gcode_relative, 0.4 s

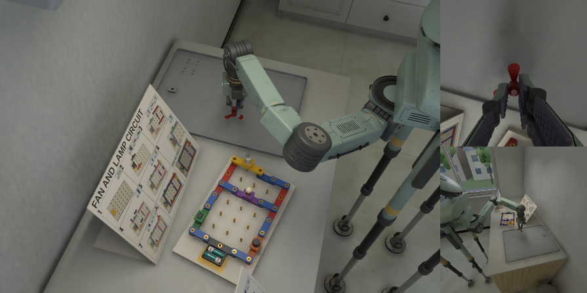R 674 2 93, 0 0 -100, -95 -31 0, 14. Base. Camera 485 939 1227, 14 -56 -82, -96 -28 3

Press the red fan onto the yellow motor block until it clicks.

G91 G1 X-9.4 Y55.3 Z40.6 A-0.2 B-0.3 C17.0 S8.5
